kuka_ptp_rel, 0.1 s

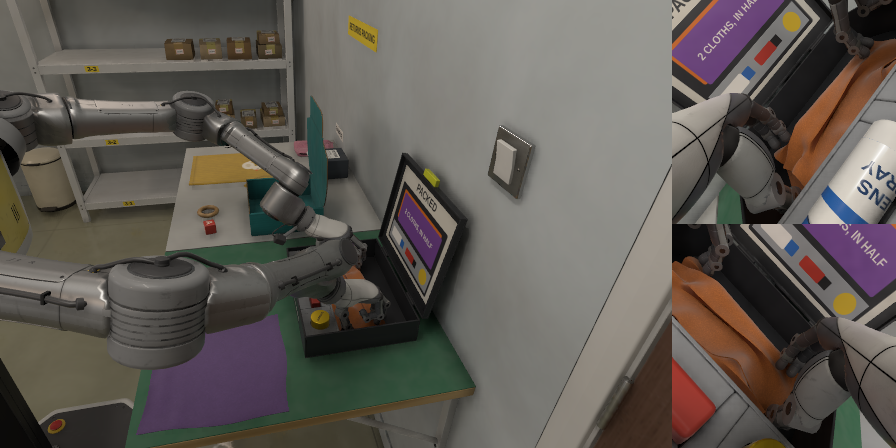R joints 80 40 -91 70 -127 37 -124, 782 -107 26, 15 -3 -99, 96 25 14, 44, tips 14 21 134, 26 81 136, 7 81 135, -11 43 71. L joints 75 41 -84 75 -143 36 -124, 791 102 31, 31 3 -95, -89 37 -27, 59, tips 13 -14 134, 26 -89 135, 7 -88 135, -11 -43 71. Torso joints 694. Base. Camera 563 -743 701, 20 82 -53, 97 -22 2

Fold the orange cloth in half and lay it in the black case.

R: PTP_REL {A1 -0.05, A2 0.03, A3 -0.01, A4 0.08, A5 -0.10, A6 -0.01, A7 0.10}
R: GRIP(47.6)
L: PTP_REL {A1 0.01, A2 -0.06, A3 0.00, A4 -0.04, A5 0.01, A6 0.03, A7 0.00}
L: GRIP(62.2)
